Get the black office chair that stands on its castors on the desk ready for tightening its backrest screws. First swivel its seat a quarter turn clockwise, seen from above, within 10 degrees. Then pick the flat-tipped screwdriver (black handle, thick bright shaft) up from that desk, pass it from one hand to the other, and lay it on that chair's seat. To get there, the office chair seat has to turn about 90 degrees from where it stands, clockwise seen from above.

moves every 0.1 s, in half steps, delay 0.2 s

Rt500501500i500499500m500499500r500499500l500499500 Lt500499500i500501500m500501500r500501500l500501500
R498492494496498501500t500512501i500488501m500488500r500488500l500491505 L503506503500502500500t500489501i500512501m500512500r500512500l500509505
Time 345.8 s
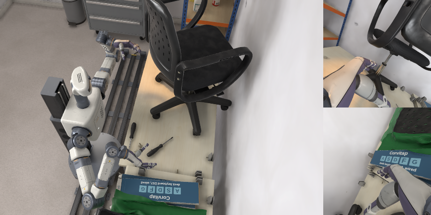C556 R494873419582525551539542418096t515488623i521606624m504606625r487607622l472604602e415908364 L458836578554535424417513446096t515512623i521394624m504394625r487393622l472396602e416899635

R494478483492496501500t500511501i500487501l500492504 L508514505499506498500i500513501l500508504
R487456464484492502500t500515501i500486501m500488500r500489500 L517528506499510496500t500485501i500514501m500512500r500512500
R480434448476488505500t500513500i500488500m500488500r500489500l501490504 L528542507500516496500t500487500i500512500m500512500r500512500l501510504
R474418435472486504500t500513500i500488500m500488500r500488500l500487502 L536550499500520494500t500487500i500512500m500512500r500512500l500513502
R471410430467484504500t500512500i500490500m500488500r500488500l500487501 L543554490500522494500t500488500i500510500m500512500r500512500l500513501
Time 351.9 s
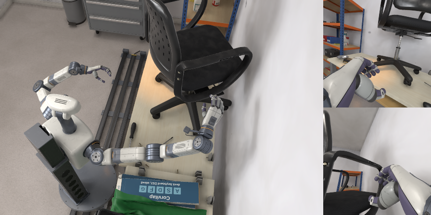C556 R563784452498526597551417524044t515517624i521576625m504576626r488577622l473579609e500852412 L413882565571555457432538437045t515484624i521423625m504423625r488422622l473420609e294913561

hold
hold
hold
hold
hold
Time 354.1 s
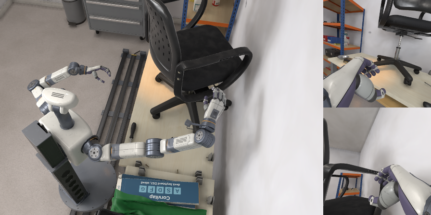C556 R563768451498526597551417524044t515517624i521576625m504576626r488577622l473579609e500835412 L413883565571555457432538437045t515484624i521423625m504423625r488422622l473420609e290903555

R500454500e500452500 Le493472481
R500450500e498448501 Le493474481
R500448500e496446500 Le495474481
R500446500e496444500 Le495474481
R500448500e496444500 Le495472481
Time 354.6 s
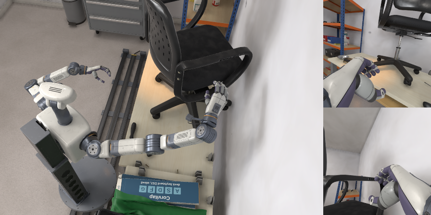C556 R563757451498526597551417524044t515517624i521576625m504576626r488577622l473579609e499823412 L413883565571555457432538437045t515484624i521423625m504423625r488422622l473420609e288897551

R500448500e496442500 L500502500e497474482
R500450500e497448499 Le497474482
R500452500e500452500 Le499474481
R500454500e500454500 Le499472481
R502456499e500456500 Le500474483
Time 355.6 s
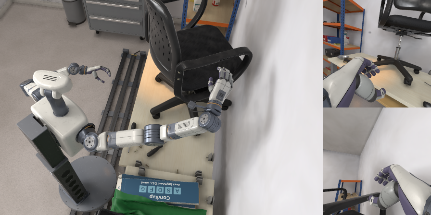C556 R563733451498526597551417524044t515517624i521576625m504576626r488577622l473579609e499799412 L413883565571555457432538437045t515484624i521423625m504423625r488422622l473420609e287885542

R500454500e501454502 Le505476479
R500456500e503458501 Le505474479
R500458500e505464502 L500500500e505474479
R500462500e509468501 Le507474478
R500464500e509472501 Le507476480
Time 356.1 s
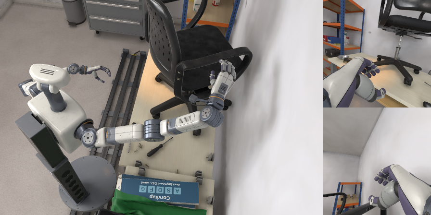C556 R563722451498526597551417524044t515517624i521576625m504576626r488577622l473579609e499788412 L413883565571555457432538437045t515484624i521423625m504423625r488422622l473420609e288879537

R500466500e504470500 Le506480483
R500468500e502470499 Le507484485
R500472500e500472500 Le506486487
R500476500e500474500 Le505486490
R500480500e500478500 L500498500e504488492
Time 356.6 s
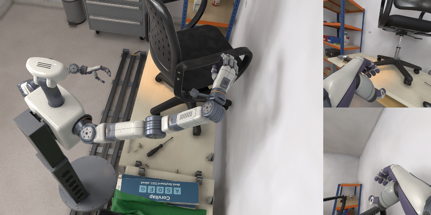C556 R563714451498526597551417524044t515517624i521576625m504576626r488577622l473579609e500782412 L413883565571555457432538437045t515484624i521423625m504423625r488422622l473420609e290874533

R500482500e500482500 Le504490492
R500484500e500484500
R500488500e500488500
R500492500e500492500
Re500496500
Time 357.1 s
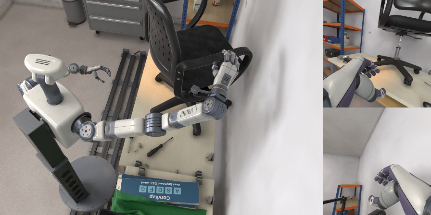C556 R563710451498526597551417524044t515517624i521576625m504576626r488577622l473579609e500778412 L413883565571555457432538437045t515484624i521423625m504423625r488422622l473420609e291872531

hold
hold
R503516501500498496500
R504538505500496489500
R510568509500492478500
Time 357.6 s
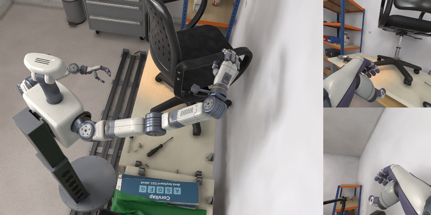C556 R563710451498526597550417524044t515517624i521576625m504576626r488577622l473579609e500778412 L413883565571555457432538437045t515484624i521423625m504423625r488422622l473420609e291872531

R516590513502488471500
R516606520503486467500
R511610530502486465500
R506606545501486463500
R501596559500486461500
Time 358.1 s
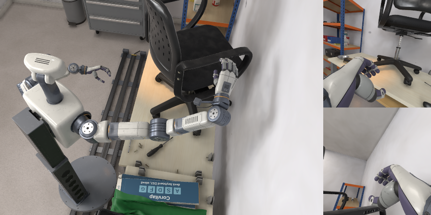C556 R566731455495526597528408526044t515517624i521576625m504576626r488577622l473579609e506796415 L413883565571555457432538437045t515484624i521423625m504423625r488422622l473420609e291872531

R495580579501486463500
R491562591500486466500
R487540597500486470500
R486524593499490475500t500504500i500496500m500496500r500496500l500496500
R486512582500494483500t501509499i500495499m500497499
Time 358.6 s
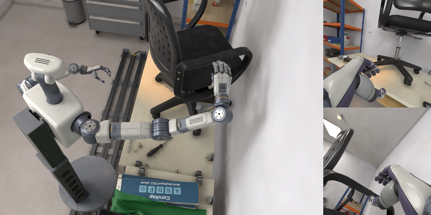C556 R565749473492527596497404527044t515517624i521576625m504576626r488577622l473579609e507806424 L413883565571555457432538437045t515484624i521423625m504423625r488422622l473420609e291872531

R490508566t500504500i500497500m500497500
R494506547t501511498i500495499m500497499
R497504533500500500500t499498500i500501500m500501500
R500502517i500501500m500499500
Rt499494501m500501500
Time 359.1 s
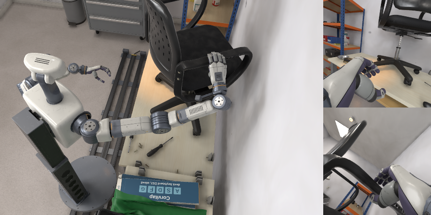C556 R563751488492527596489404526029t516527623i521570625m504572625r488573622l473575609e506806432 L413883565571555457432538437045t515484624i521423625m504423625r488422622l473420609e291872531

hold
Rt500503500i500497500m500495500r500495500l500495500
Rt500504500m500496500
Rt500505500i500496500m500496500r500495500l500495500
Ri500497500m500496500r500494500l500495500
Rt500503500i500497500m500496500r500495500l500495500
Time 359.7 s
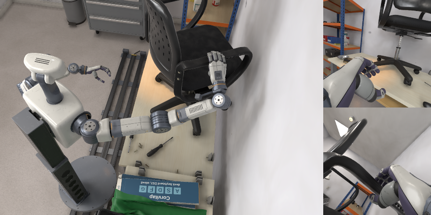C556 R563751489492527596489404526030t515524624i521570625m504569625r488569622l473571609e506806433 L413883565571555457432538437045t515484624i521423625m504423625r488422622l473420609e291872531

Rt500503500i500497500m500496500r500494500l500495500
Rt500498500i500497500m500496500r500494500l500495500
Ri500497500m500496500r500494500l500495500
Ri500496500m500501500r500499500l500495500
Rm500501500l500495500
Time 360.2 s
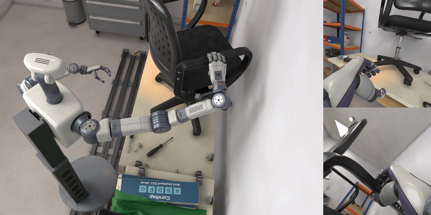C556 R563751489492527596489404526023t515527624i521566625m504564625r487561622l472563609e506805433 L413883565571555457432538437045t515484624i521423625m504423625r488422622l473420609e291872531

Rt500501500i500501500m500499500r500499499
Rt501514497i500494498m500495499r500497499l500501500
Rt503528491i499487495m500491497r500495498
Rt504536485i499481493m500489495r501494498
Rr501494498
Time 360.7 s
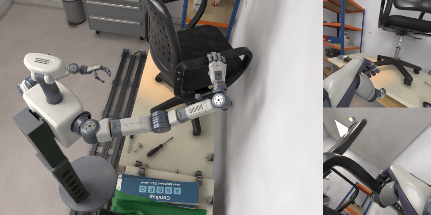C556 R563751489492527596489404526020t515528624i521564625m504563625r487560622l472559609e506805433 L413883565571555457432538437045t515484624i521423625m504423625r488422622l473420609e291872531

Ri500481493m501488495l500499500
hold
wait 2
R491500499498504501500 L508498493500502500500
R480500499498508501500 L517496483503506501500
R460500500498516501500e500584489 L531492469505510502500
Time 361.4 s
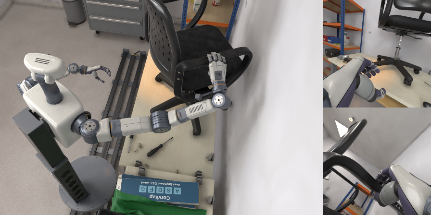C556 R563751489492527596490404526017t516530624i522563625m504562625r488560622l472559609e506807433 L413882565571555457432538437045t515484624i521423625m504423625r488422622l473420609e291872531

R442500500500524500500 L538488460508512504500
R420500504499530498500 L548486452508514504500
R410500510498534501500 L551486449508516504500
R402500518498538501500 L552490446507518502500
R400502525498540501500 L551490447508518504500
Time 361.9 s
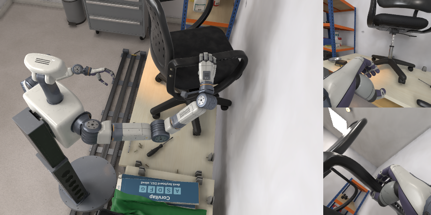C556 R550751489512527596495404528017t516530624i522563625m504562625r488560622l472559609e505829429 L423880555565559453425539447045t515484624i521423625m504423625r488422622l473420609e297873536

R401502533499540498500 L552494446508516504500
R404502540499538498500e491528493 L552496446508516504500
R409502547498538501500e493516522 L552502446508516504500
R413502552498538501500e494504552 L552504446510516503500
R417502557498540501500 L551508447508516504500
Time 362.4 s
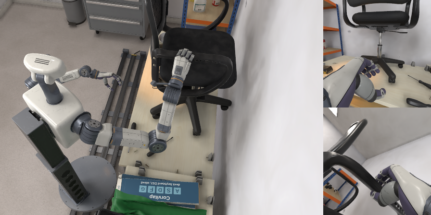C556 R528751496542527587503404528017t516530624i522563625m504562625r488560622l472559609e502840425 L435879541556564448418540460045t515484624i521423625m504423625r488422622l473420609e309876540

R421502564498540501500 L551512447508518504500
R427502568499540503500 L548516446508518504500
R431502573499540503500 L548520446508516504500
R437502577499542503500 L546526446508516504500
R441502582498542501500 L543532450508516504500
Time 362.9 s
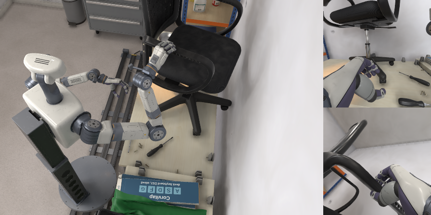C556 R511751509568526568512404525017t516530624i522563625m504562625r488560622l472559609e499837445 L446882528547569445412540475045t515484624i521423625m504423625r488422622l473420609e323880541

R445502587498542501500 L540538448510518503500
R451502591498540501500 L537544452510516503500
R457502595497540503500e451450591 L534548453508516504500
R464502597497540503500e461432572 L529554457508516504500
R470502597499540503500e457432567 L526558460508516504500
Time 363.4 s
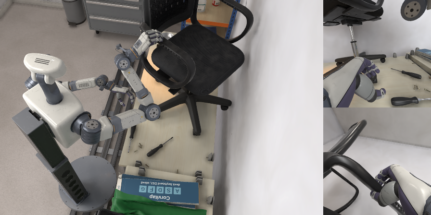C556 R499751528587526542520404519017t516530624i522563625m504562625r488560622l472559609e489828469 L455892516538574445408539490045t515484624i521423625m504423625r488422622l473420609e335883539

R478502594498540501500 L523562464508516504500
R485502585498534501500 L518562468508516504500
R490502574498530501500 L514558474507516502500
R494502553501520502500e458468537 L510548481507512502500
R498502535501514502500e477470519 L507534485505508502500
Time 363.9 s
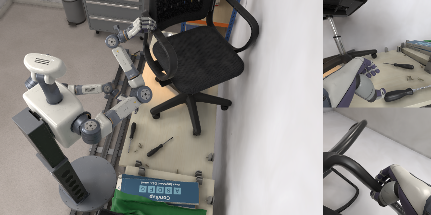C556 R493751547596526514524404513017t516530624i522563625m504562625r488560622l472559609e477815485 L459906508528579445407537505045t515484624i521423625m504423625r488422622l473420609e342884536

R502502516e493480505 L505518492503504501500
R503502507t502533485i498481493m500489496r501494498 L502508495
hold
hold
R503502501
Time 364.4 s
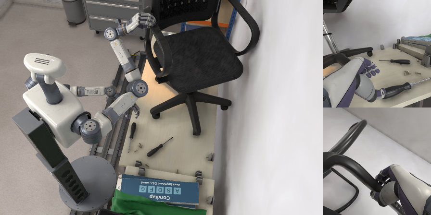C556 R493751552596526508525404511017t516530623i521563625m504562625r488560622l472559609e474811487 L460910505525580446407536509045t515484624i521423625m504423625r488422622l473420609e345885535

hold
hold
L501502502
L501502504
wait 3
Rt501526490i499486495m501491496r500495498 L502516493
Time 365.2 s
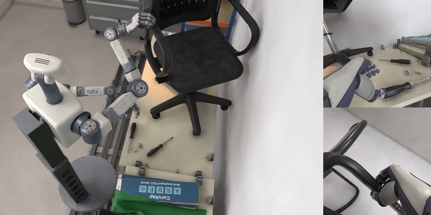C556 R493751552596526508525404511017t516530623i521563625m504562625r488560622l472559609e474811487 L460911506526580446407536509045t515484624i521423625m504423625r488422622l473420609e345885535

Rt500509498i500495499m500497499r500498499 L503534486500502500500
Rt500499500i500501500m500501500r500501500l500501500 L504558477
Rt500497500i500503500m500503500r500503500l500504500 L506570476500502500500
Rt500495500i500505500m500505500r500505500l500506500 L506570476
Rt500487500i500514500m500515500r500515500l500517500 L504558483500502500500
Rt500489501i501515500r500514500 L504540488
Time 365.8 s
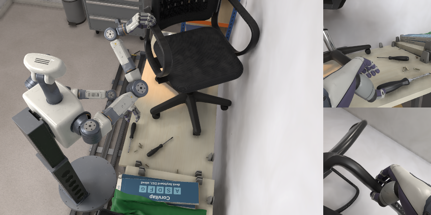C556 R493751552596527508526404511022t515528624i521566625m504564625r488562622l472561609e474811487 L461921502525580445407536510045t515484624i521423625m504423625r488422622l473420609e346887530

R496498500t500493500i500507500m500508500 L502524495t500494500i500506500m500506500r500506500l500505500
R484496497l500505500 L501512497t500488500i500512500m500512500r500512500l500511500
R469496497i500497500e495482504 Lt500488500i500512500m500512500r500512500l500511500
R447500496499498498500e495474504 Lt500489500i500512500m500512500r500512500l500511500
R437508496497496499500e498474501 Lt500502500i500503500m500500499r500505500l500505500
